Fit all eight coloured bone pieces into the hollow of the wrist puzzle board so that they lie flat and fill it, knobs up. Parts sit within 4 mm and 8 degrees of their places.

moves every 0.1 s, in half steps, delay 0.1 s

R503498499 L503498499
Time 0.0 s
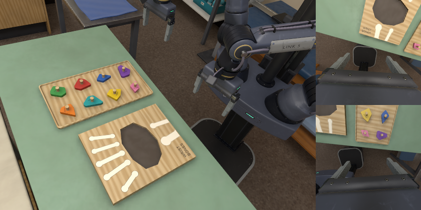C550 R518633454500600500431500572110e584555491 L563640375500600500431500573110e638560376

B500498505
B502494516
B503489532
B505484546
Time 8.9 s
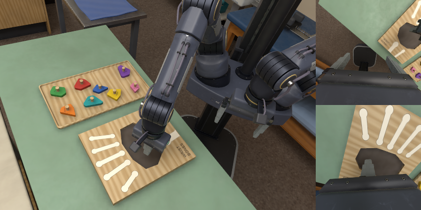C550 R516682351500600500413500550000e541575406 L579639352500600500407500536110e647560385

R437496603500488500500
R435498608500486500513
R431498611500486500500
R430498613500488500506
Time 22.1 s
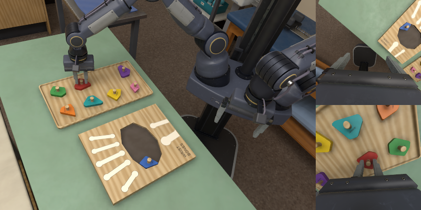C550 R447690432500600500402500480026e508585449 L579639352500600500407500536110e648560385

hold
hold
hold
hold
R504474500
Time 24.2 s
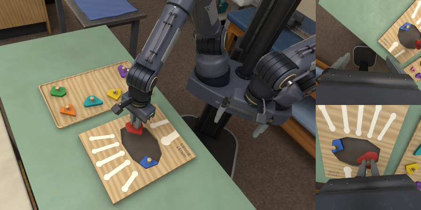C550 R508676370500600500428500569013e536567425 L579639352500600500407500536110e647560385

R572508429500534500500
R555518447498524499500
R541526462497516501500
R521526481499510502500
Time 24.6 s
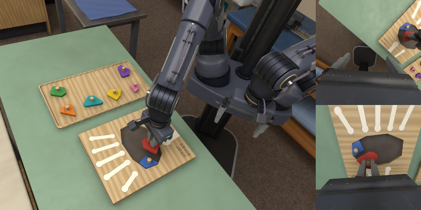C550 R522679356500600500445500583013e544569412 L579639352500600500407500536110e647560385

R511520492500504500500
R503512499
R502506501
hold
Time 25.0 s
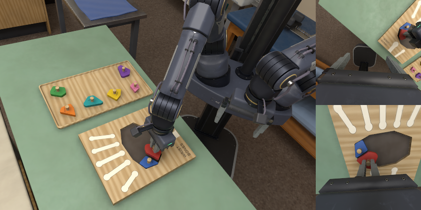C550 R524684354500600500448500585013e545572408 L579639352500600500407500536110e648560385

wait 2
R501498503
hold
R500500504
hold
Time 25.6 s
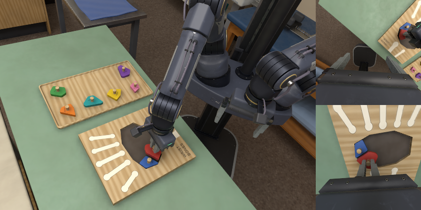C550 R524684354500600500447500585013e545572408 L579639352500600500407500536110e648560385

hold
hold
R502502501500502500500
R502508501
R500512500
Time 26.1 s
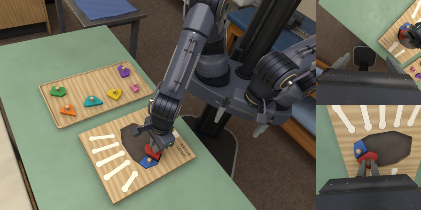C550 R524684355500600500448500585013e545572408 L579639352500600500407500536110e647560385

R502514501
R504512500
R505508498
R504506497
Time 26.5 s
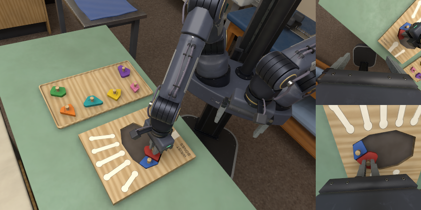C550 R524688354500600501448500586013e545574406 L579639352500600500407500536110e647560385

hold
R502500501
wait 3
R502498501500500500513
hold
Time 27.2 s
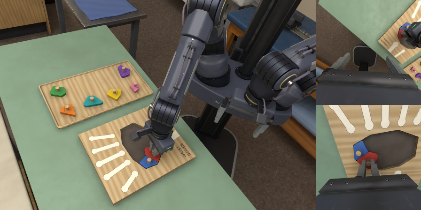C550 R524689354500600500448500586013e545574405 L579639352500600500407500536110e647560385

hold
hold
R501496503
R501476503
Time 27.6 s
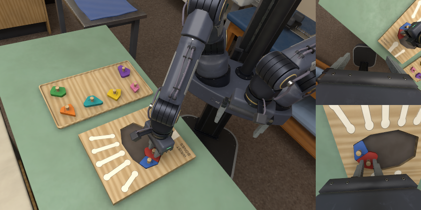C550 R524689354500600500448500586026e545574405 L579639352500600500407500536110e647560385

R496456504500496500500
R469454518500482500500
R438462534500466500500
R411478547500452500500
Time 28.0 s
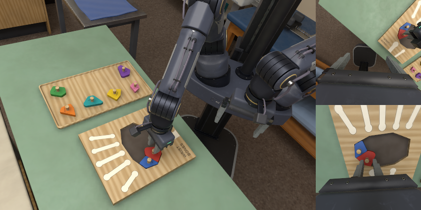C550 R521682355500600500443500582026e544571410 L580639352500600500407500536110e647560385

R400490553500446500500
R397496554500444500500
R394498554500442500500
R394500556499440502500
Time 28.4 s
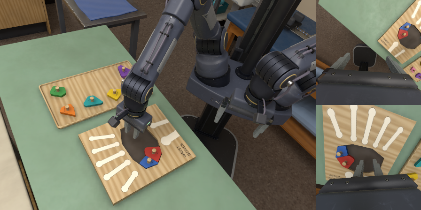C550 R500679366500600500416500555026e532572419 L579639352500600500407500536110e648560385

R396498555499442502500
R396498555500442500500
R397498554500442500500
R399498554500442500500
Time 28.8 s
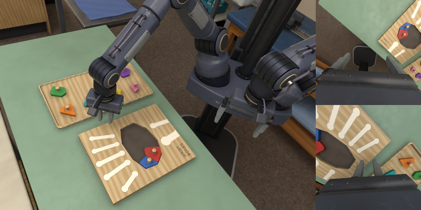C550 R476679378500600500401500513026e521577427 L579639352500600500407500536110e648560385

R399498554499444502500
R406500549499448502500
R418500544499452502500
R435502537500462500500
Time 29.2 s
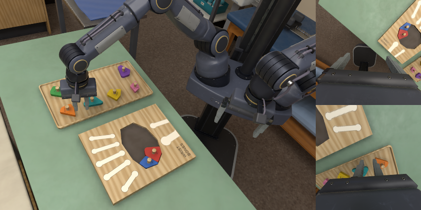C550 R454679389501600500404501472026e511587432 L579639352500600500407500536110e648560385

R451506527500472500500
R467508517499480502500
R481508511501488503500
R493506505
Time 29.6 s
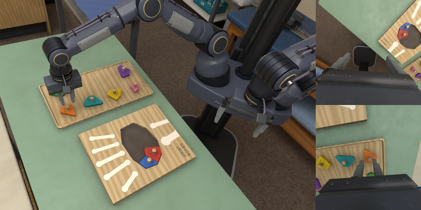C550 R442681395501600500413501450026e505595434 L579639352500600500407500536110e648560385

R501504503
hold
R502498501
hold
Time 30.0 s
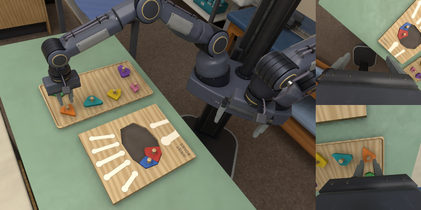C550 R440682396500600500414500448026e504596434 L579639352500600500407500536110e648560385

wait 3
R504496500
hold
R503496499
hold
hold
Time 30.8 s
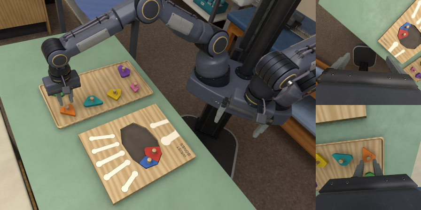C550 R441682396500600500414500448026e504596434 L579639352500600500407500536110e648560385

hold
R504510502
R504522502
R504530502
R502530501
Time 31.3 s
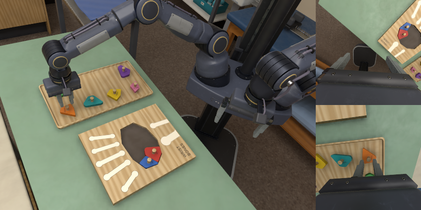C550 R441684396500600500414500448026e504597433 L579639352500600500407500536110e648560385

R502524501
R502514501
R504506502
hold
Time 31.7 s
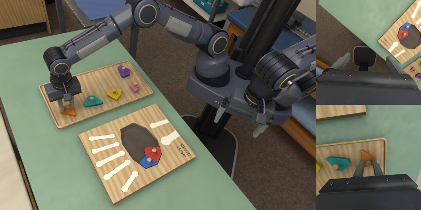C550 R441690396500600500414500448026e503600433 L579639352500600500407500536110e648560385

hold
R502496501500500500474
hold
hold
hold
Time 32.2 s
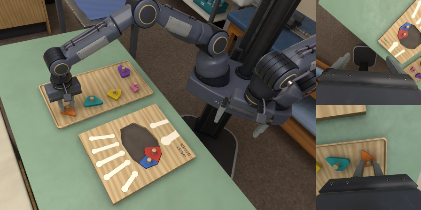C550 R441690396500600501414500448024e503600433 L579639352500600500407500536110e648560385

hold
hold
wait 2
R504476500
R508452497500506500500
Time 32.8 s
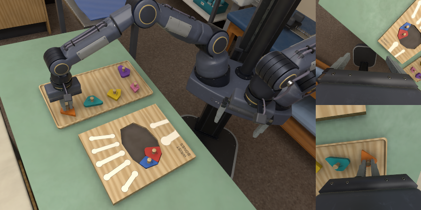C550 R441690396500600501414501448013e503600433 L579639352500600500407500536110e648560385

R524438487500526500500
R541442476500546500500
R554458469500560500500
R561476463500570500500
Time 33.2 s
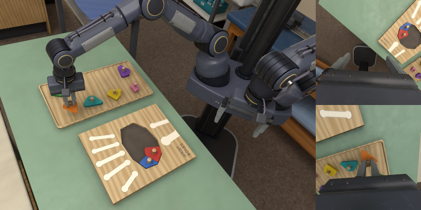C550 R447678392500600500404500471013e507592432 L579639352500600500407500536110e648560385

R564488462500574500500
R564494461500576500500
R564496462500574500500
R564496462500574500500
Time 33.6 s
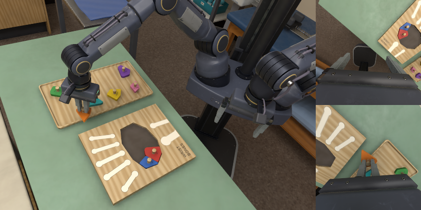C550 R460676383500600500404500527013e515583428 L579639352500600500407500536110e648560385

R564498461500574500500
R567498460500576500500
R566498462500576500500
R565496463498576499500
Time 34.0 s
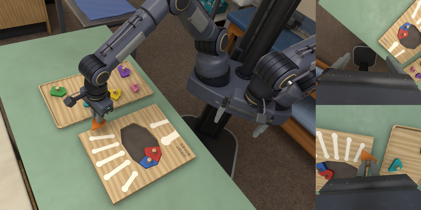C550 R474676374500600500433500575013e523578422 L579639352500600500407500536110e647560385

R564498462500574500500
R564498462500574500500
R564498461500574500500
R564498462500574500500
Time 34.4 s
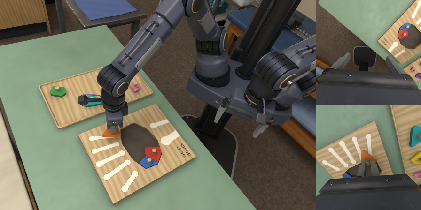C550 R488676366500600500484500599013e531575416 L579639352500600500407500536110e647560385

R566498462500574500500
R564500461500574500500
R558504464500568500500
R551510470500562500500
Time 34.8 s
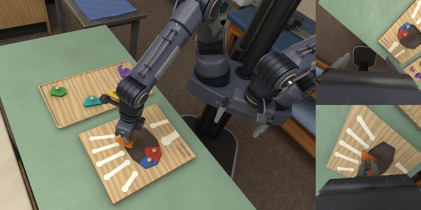C550 R502677357500600500539500592013e541574409 L579639352500600500407500536110e647560385

R540518478500548500500
R534524481500538500500
R521524490499524502500
R511520496497510501500
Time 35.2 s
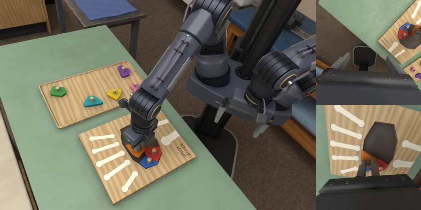C550 R510681352500600501567499574013e548575403 L579639352500600500407500536110e647560385

R504512500
R502506501500500500500
hold
hold
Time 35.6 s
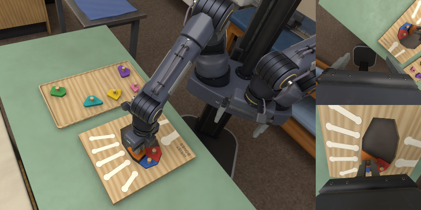C550 R510684352500600500569500572013e548577401 L579639352500600500407500536110e648560385

hold
R502502501500502500500
R502506501
R502508501
R502508501
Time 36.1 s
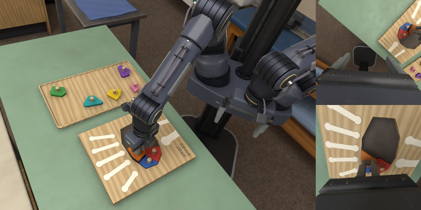C550 R510685352500600500570500572013e548577400 L579639352500600500407500536110e648560385

R502508501
R502510501
R503508499
R504506497
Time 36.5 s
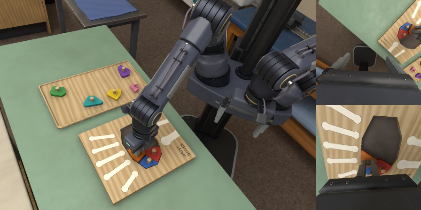C550 R510687352500600500570500572013e548578399 L579639352500600500407500536110e648560385

R504504497
hold
R502500501
hold
hold
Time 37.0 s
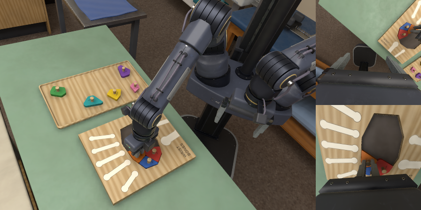C550 R510689351500600500570500572013e548579399 L579639352500600500407500536110e648560385

hold
hold
hold
R501500503
hold
hold
R501500503500500500513
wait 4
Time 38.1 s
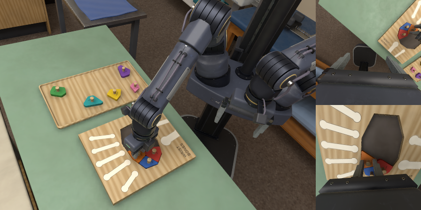C550 R510689351500600500570500572026e547579399 L579639352500600500407500536110e647560385

hold
R502484501
R500460504
R493450528500498500500
R479458563500494500500
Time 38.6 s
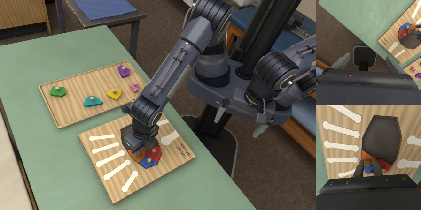C550 R510685351500600500570500572026e548577400 L579639352500600500407500536110e648560385

R466472595500490500500
R455486616500488500500
R454494622502488501500
R454498627502486501500
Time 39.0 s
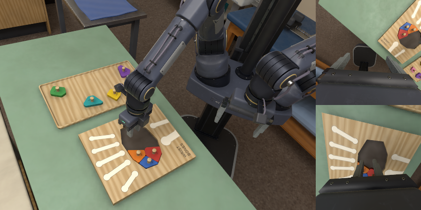C550 R503679370500600499565500576026e544569413 L579639352500600500407500536110e648560385

R454498627500486500500
R453498629500488500500
R457498622502488501500
R462498606502488501500
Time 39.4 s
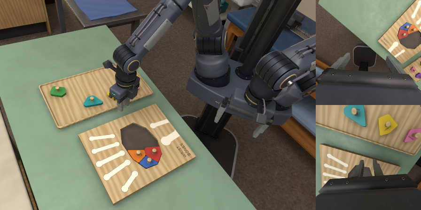C550 R492679398500600499557500582026e538564429 L579639352500600500407500536110e647560385

R468500591500490500500
R475504572500492500500
R483508552
R490510533502498501500
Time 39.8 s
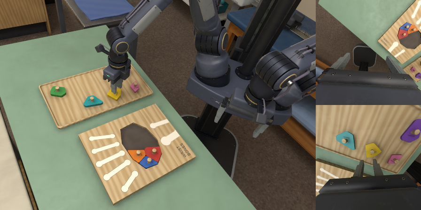C550 R485679418500600499550500586026e534563439 L579639352500600500407500536110e647560385

R496508518
R500506509
hold
R502500501500500500500
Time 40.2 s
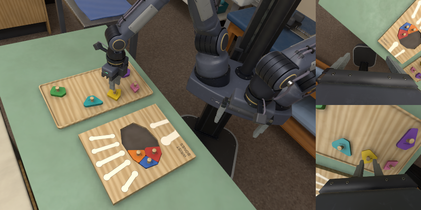C550 R483682423500600500549500587026e532564439 L579639352500600500407500536110e647560385

hold
hold
hold
R502510501
R502522501
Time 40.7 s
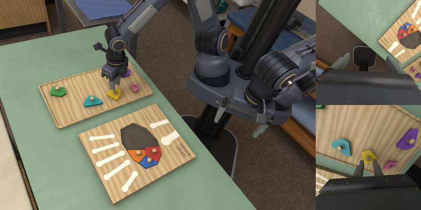C550 R483682423500600500549500587026e532564439 L579639352500600500407500536110e647560385

R502530501
R503530499
R504522502
R504514502
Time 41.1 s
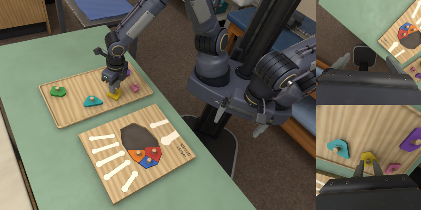C550 R483688422500600500549500587026e529567436 L579639352500600500407500536110e647560385

R502506501 L504498502
hold
hold
R502496501500500500474
hold
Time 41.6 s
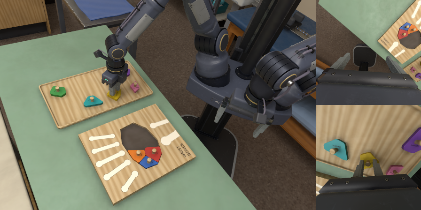C550 R483690423500600500550500587026e528568435 L579639352500600500407500536110e648560385

R502498501
hold
hold
hold
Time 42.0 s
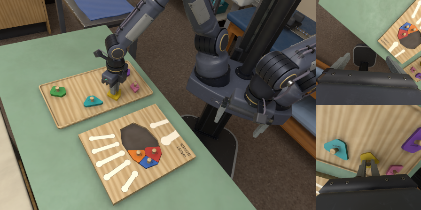C550 R483690422500600500550500587013e528568435 L579639352500600500407500536110e648560385

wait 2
R503474499500498500500
R508450493500496500500
R523436471500490500500
R540440446500482500500
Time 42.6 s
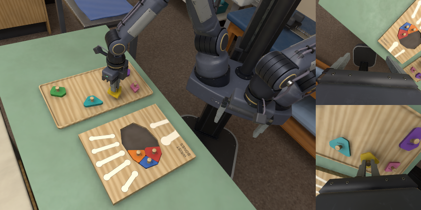C550 R484683421500600500548500588013e531565437 L579639352500600500407500536110e647560385

R556460420500472500500
R568482404500466500500
R575492395500462500500
R574498396500462500500
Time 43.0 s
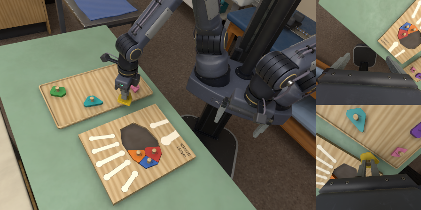C550 R496676402500600500527500596013e539561437 L579639352500600500407500536110e647560385

R575500395500462500500
R572498397498462499500
R568500404498464499500
R559508418500470500500
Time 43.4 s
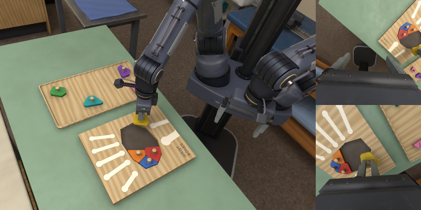C550 R512676380500600500498500600013e543562427 L579639352500600500407500536110e647560385

R546518436498478499500
R534526454498484499500
R519526476
R509522491500496500500
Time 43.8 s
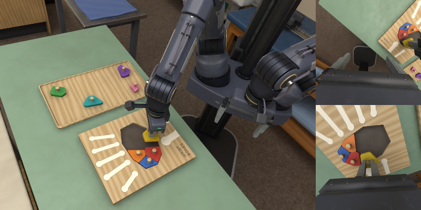C550 R521681367500600500482500598013e545566417 L579639352500600500407500536110e648560385

R503514499
R502506501
hold
hold
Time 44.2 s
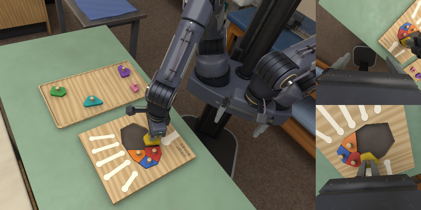C550 R521684366500600501482500598013e545568414 L580639352500600500407500536110e648560385

R500504500499502502500
R500510500
R502514501500502500500
R502514501
R504512500
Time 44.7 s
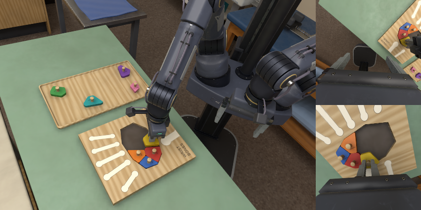C550 R521686366500600500483500599013e545569413 L580639352500600500407500536110e648560385

R506508501500498500500
R504504500
R502504501
hold
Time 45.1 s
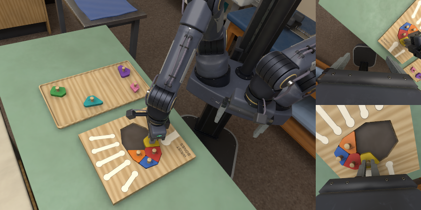C550 R522688366500600500482500598013e544570411 L580639352500600500407500536110e648560385

hold
R502500501500500500513
hold
hold
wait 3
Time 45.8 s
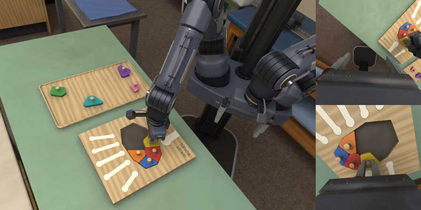C550 R522689366500600500482500598023e544570411 L580639352500600500407500536110e648560385

R502494501
R503474504
R499454511500502500500
R488454541500506500500
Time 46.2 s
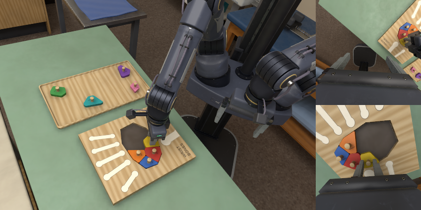C550 R522687366500600500482500598026e545569413 L579639352500600500407500536110e648560385

R477464573500512500500
R466478599500516500500
R461490613500518500500
R460496621500520500500
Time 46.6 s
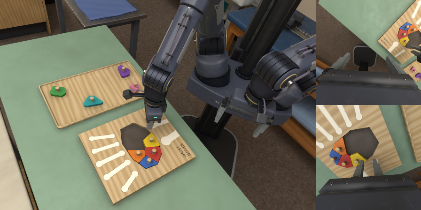C550 R517679380500600500490500600026e544562425 L580639352500600500407500536110e648560385

R463498618500518500500
R463498618502518501500
R461498617502518501500
R461498617500520500500
